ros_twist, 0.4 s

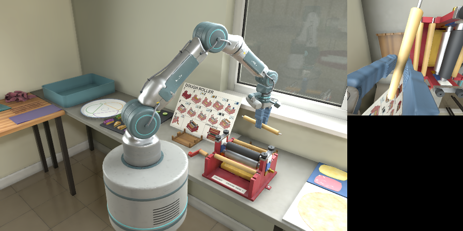R -35 -613 211, 0 0 -100, -6 100 0, 20. Base. Camera -828 380 838, 77 -48 -43, -53 -85 0

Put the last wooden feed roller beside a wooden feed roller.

twist: {linear: {x: -0.039, y: 0.124, z: 0.024}, angular: {x: 0.01, y: 0.01, z: -1.42}}
gripper: {position: 0.010}
cmd_vel: {linear: {x: 0.000, y: 0.000}, angular: {z: 0.000}}
